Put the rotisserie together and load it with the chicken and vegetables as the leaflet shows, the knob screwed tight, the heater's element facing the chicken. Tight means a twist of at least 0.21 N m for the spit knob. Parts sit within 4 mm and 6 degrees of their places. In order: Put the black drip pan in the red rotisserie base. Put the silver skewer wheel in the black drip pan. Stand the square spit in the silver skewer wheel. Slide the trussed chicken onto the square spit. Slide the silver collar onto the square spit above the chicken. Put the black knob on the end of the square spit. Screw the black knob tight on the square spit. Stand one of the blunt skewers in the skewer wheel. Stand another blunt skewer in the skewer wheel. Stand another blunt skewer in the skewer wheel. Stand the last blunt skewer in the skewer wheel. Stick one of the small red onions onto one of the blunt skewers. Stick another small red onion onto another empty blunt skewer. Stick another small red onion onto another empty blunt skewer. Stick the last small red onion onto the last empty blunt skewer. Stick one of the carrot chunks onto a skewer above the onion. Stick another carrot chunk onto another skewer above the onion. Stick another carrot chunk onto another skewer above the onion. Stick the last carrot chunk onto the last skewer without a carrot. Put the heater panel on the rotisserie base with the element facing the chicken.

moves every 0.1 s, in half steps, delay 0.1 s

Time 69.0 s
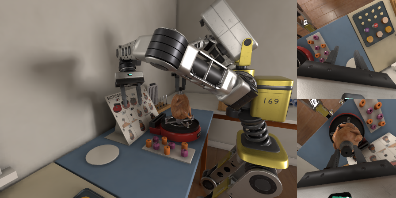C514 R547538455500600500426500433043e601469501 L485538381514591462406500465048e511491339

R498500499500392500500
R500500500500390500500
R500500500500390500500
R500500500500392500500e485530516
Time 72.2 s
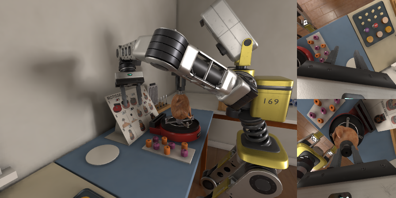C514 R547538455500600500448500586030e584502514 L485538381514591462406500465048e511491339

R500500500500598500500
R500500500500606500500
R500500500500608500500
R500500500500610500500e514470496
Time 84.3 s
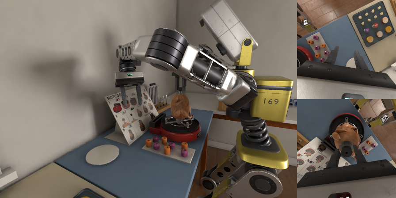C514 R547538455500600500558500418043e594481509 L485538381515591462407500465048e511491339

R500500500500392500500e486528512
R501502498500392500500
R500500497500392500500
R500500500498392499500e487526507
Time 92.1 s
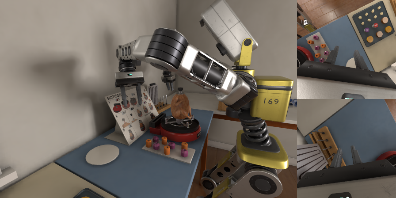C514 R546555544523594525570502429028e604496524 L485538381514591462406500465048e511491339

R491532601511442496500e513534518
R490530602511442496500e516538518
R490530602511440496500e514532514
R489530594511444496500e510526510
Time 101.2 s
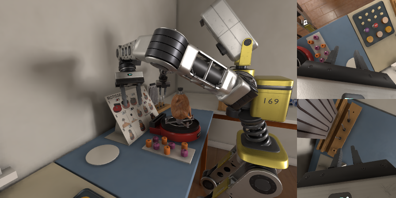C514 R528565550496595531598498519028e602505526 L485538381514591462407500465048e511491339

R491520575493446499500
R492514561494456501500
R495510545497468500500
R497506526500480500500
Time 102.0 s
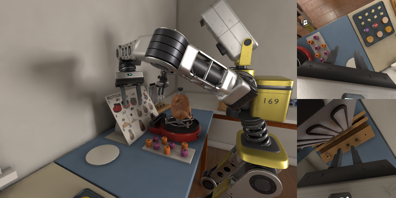C514 R526570567485597521581500558028e601512527 L485538381514591462407500465048e511491339

R500516500
R501534498
R501546498
R500542500e497514500
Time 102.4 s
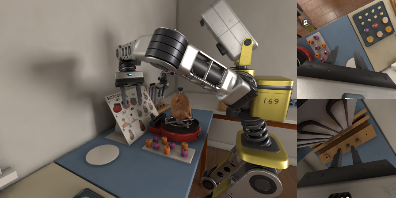C514 R526575567485597521581500558028e601514527 L485538381514591462406500465048e511491339

R500530500e496506499
R500512500
R500504500
hold
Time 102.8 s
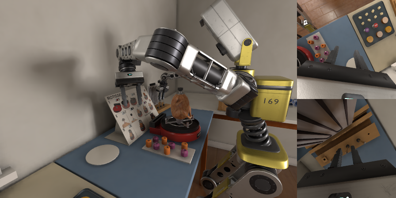C514 R526580567485597521581500558028e600515527 L485538381514591462406500465048e511491339

hold
R500498500500500500472
hold
hold
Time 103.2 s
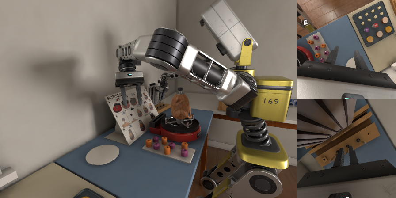C514 R527580567485597521581500558005e600516527 L485538381514591462406500465048e511491339

hold
R500496500
R500474500
R500448497500502500500
R504434483500504500500
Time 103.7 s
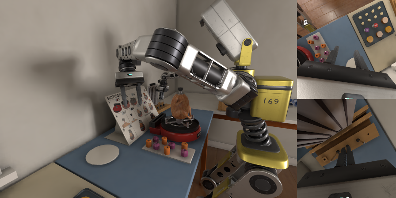C514 R526578567485597521581500558004e600515527 L485538381514591462406500465048e511491339

R506434464500508500500
R512438440498512499500
R515442417498516499500
R517442409500518500500
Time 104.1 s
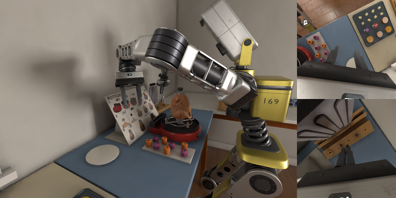C514 R528564560486597522584500553004e605507528 L485538381515591462407500465048e511491339

R520442408500520500500
R520444408498520499500
R518444407498518499500e507456485
R516444407498518499500
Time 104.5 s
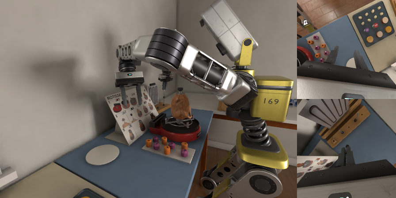C514 R532551540489596524591500541004e610498527 L485538381515591462407500465048e511491339

R518444407498520499500
R517444406498520499500
R516442407498518499500
R516442407500518500500
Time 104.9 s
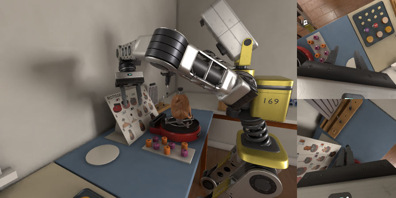C514 R536538519493596525596500527004e610489522 L485538381514591462407500465048e511491339

R518442407500518500500e488454464
R518442407498518499500e487452459
R517444409498520499500
R517444409500520500500
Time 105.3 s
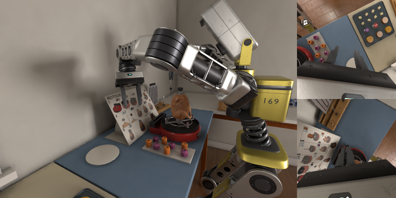C514 R540525499496596526599500514004e607479515 L485538381514591462406500465048e511491339

R517442409500518500500
R517442409500518500500
R517444409498518499500e488458439
R517450406498518499500
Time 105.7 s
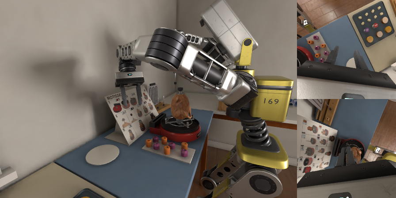C514 R544513479500596527600500499004e603470504 L485538381514591462406500465048e511491339

R519458403500520500500
R519478400500520500500
R519502400500520500500
R515542417499518502500e485488455
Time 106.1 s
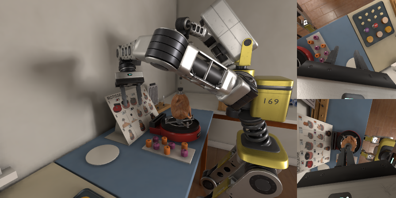C514 R548504457504596526599500484004e600462489 L485538381514591462406500465048e511491339

R510578439499516502500e484498472
R508598458498514499500e477506484
R506604467498514499500
R505606471499514502500
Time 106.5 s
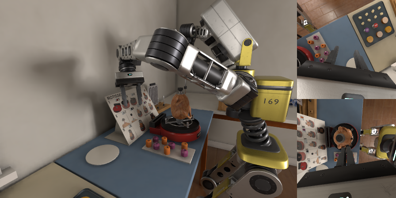C514 R551518442508596525596500472004e596462481 L485538381514591462406500465048e511491339

R506604474499512502500
R506596477500510500500e466516478
R505584478500510500500e470514473
R504564483499508502500
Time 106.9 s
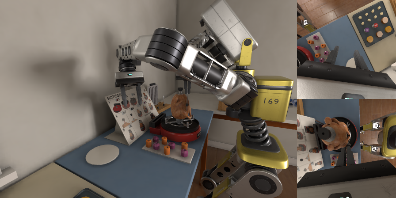C514 R553541436510596525593500463004e588465477 L485538381514591462406500465048e511491339

R503544487499506502500
R502522494
hold
R500500500
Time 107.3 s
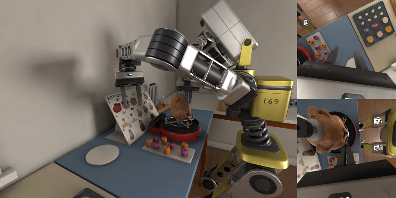C514 R553552433511597524591500458004e584467474 L485538381514591462406500465048e511491339

hold
hold
R500506500
R501510498500498500500
R501514498
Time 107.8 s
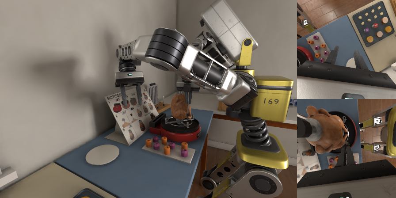C514 R553553433510597524591500459004e584468474 L485538381514591462406500465048e511491339

R500514500
R500514500
R500516500
R500522500
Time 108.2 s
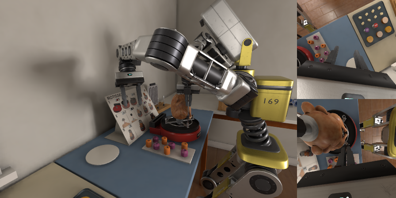C514 R553556433510597524591500459004e582469474 L485538381514591462406500465048e511491339

R500526500
R500522500
R502516501
R502508501
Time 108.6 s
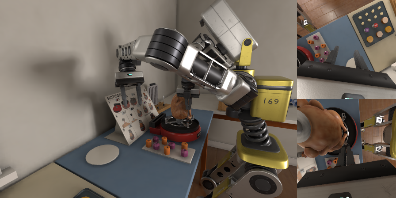C514 R553561433510597524591500459004e580470473 L485538381514591462406500465048e511491339

R500502500
hold
hold
hold
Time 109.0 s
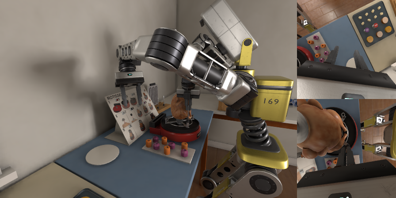C514 R553561433510597524591500459004e580471473 L485538381514591462406500465048e511491339

R500502500500500500515
hold
R500500500
hold
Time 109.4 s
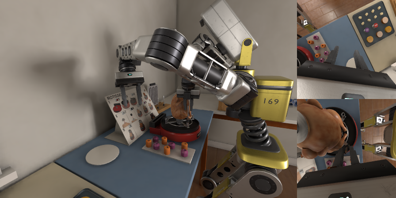C514 R553562433510597524591500459019e580471473 L485538381514591462406500465048e511491339

R498484496
R495460491
R493436497500498500500e525480504
R490420515500492500500e533476519
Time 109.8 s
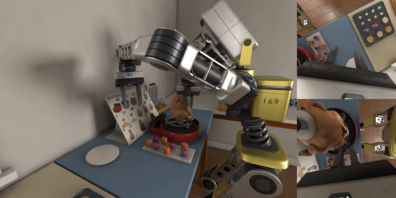C514 R553556432510597524591500459019e581470473 L485538381515591462407500465048e511491339

R488412534500488500500e536480534
R487412548500486500500e537484540
R485418560501482498509e536490544
R481430572501480498500e532498549
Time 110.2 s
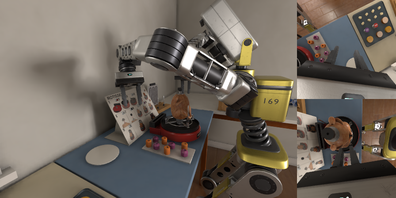C514 R550536440508597524595501468019e589465480 L485538381514591462406500465048e511491339

R475454585501480498500e527508555
R473482597501478498500e524516560
R474504600500476500500e519524562
R474520600500478500500e517528562
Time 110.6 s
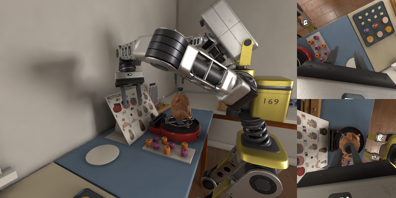C514 R545528460504597525599500484028e595467492 L485538381515591462406500465048e511491339

R475530598500478500500e515532558
R475538595502478501500e514536553
R476542594502478501500e512538548
R474542592500478500500e512538546
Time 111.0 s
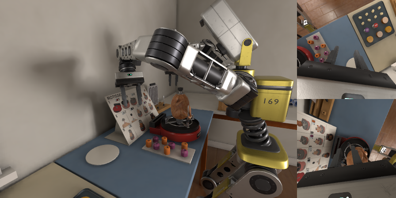C514 R539535481500597526600500501028e599474505 L485538381514591462407500465048e511491339

R474542592500478500500
R474542592500478500500
R476542594502478501500
R476542594502478501500
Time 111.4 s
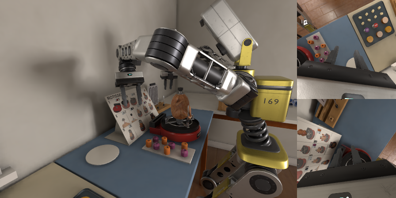C514 R533545502496597525598500518028e601483515 L485538381514591462406500465048e511491339

R476542594500478500500
R474542592500478500500
R474542592502480501500e499532517
R474542592502480501500e494532513
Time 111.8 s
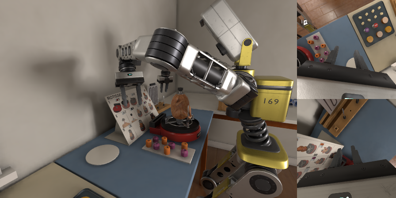C514 R528554523492597524594500534028e603492521 L485538381514591462406500465048e512491339

R474540592502478501500e491536511
R474542592500478500500
R477540586500478500500
R479536578500480503500
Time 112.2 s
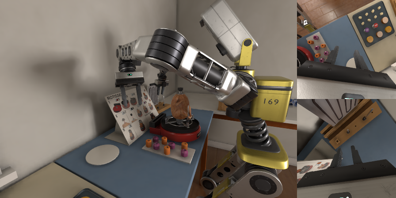C514 R522564543488597522587499549028e601500524 L485538381514591462407500465048e512491339

R480528563500484503500
R484520546502490501500
R489510527502494501500
hold
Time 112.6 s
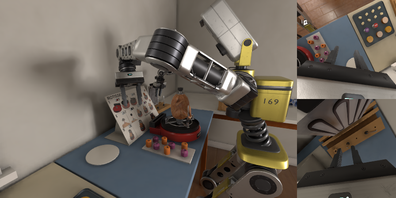C514 R519570557485597521582500558028e595509524 L484538381514591462406500465048e512491339

R499500502
R498500499500500500500
hold
hold
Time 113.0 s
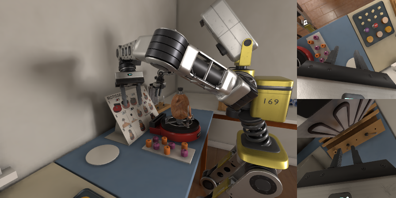C514 R519570557485597521581500558028e595509524 L485538381514591462406500465048e512491339

hold
R500516500
R502534501
R503544503
R502544501
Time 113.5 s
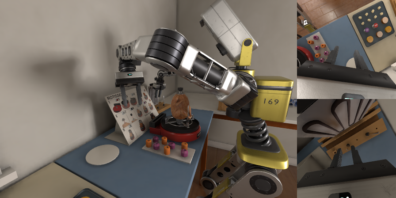C514 R519573557485597521581500558028e595510524 L485538381514591462406500465048e512491339

R500530500
R500514500500500500472
hold
hold
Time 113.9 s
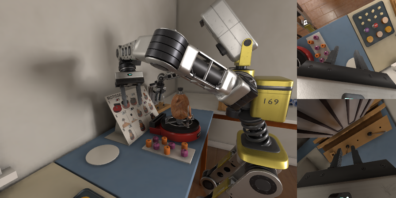C514 R519580557485597521581500558008e595513524 L485538381514591462406500465048e512491339

hold
R500496500
R500474500
R500452497500502500500
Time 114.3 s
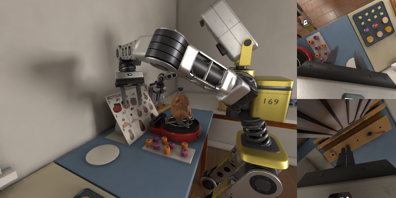C514 R519580557485597521581500558004e595513524 L485538381514591462406500465048e512491339

R501442483500508500500
R502446463500518500500
R504458434500532500500e505456491
R506472410500544500500e497454485
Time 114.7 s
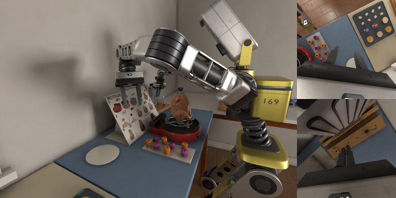C514 R519569553486597522585500552004e596507524 L485538381514591462407500465048e512491339

R506478400500550500500
R507478398498550499500
R507476398498550499500
R506476397500552500500
